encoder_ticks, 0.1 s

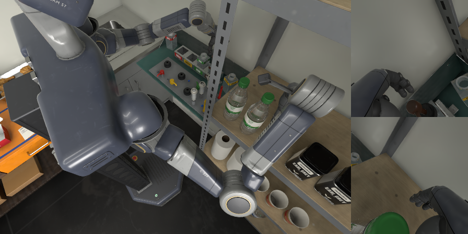R joints 63 69 -42 94 70 -99 -7, 493 -356 1230, 0 0 -100, 94 34 0, 96, tips 15 -12 123, 21 106 124, 4 106 125, -13 107 122, -28 104 102. L joints 17 66 -57 83 33 -89 41, 597 59 1140, 0 -1 -100, -100 9 0, 63, tips 15 -8 125, 24 -85 125, 6 -86 125, -10 -41 64, -22 -39 58. Torso joints 716. Base. Camera 59 -432 1744, 23 43 -87, 82 -57 -7
2766,2837,1571,3117,2841,917,1974,96,15,-12,123,21,106,124,4,106,125,-13,107,122,-28,104,102,2241,2799,1398,2998,2428,1035,2515,63,15,-8,125,24,-85,125,6,-86,125,-10,-41,64,-22,-39,58,716,0,0,2048

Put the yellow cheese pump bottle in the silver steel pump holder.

2766,2837,1571,3117,2841,917,1974,96,15,-12,123,21,106,124,4,106,125,-13,107,122,-28,104,102,2157,2823,1405,2901,2434,1087,2487,63,15,-8,124,24,-85,125,6,-86,125,-10,-41,65,-21,-39,59,716,0,0,2048
